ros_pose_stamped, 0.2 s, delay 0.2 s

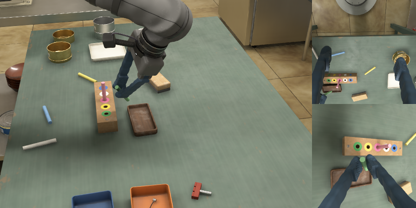R 594 -284 962, -29 44 -85, 5 89 45, 9. L 340 12 1146, 0 0 -100, 41 91 0, 124. Camera 345 -1088 1478, 32 76 -56, 92 -40 -1
right_pose: {position: {x: 0.5943, y: -0.2841, z: 0.9620}, orientation: {x: 0.008, y: -0.961, z: -0.233, w: 0.151}}
right_gripper: {position: 0.0088}
left_pose: {position: {x: 0.3400, y: 0.0115, z: 1.1459}, orientation: {x: -0.211, y: -0.977, z: 0.001, w: 0.000}}
left_gripper: {position: 0.1240}

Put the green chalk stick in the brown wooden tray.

right_pose: {position: {x: 0.6093, y: -0.2917, z: 0.9512}, orientation: {x: 0.165, y: -0.954, z: -0.243, w: 0.064}}
right_gripper: {position: 0.0077}
left_pose: {position: {x: 0.3400, y: 0.0116, z: 1.1459}, orientation: {x: -0.211, y: -0.977, z: 0.001, w: 0.000}}
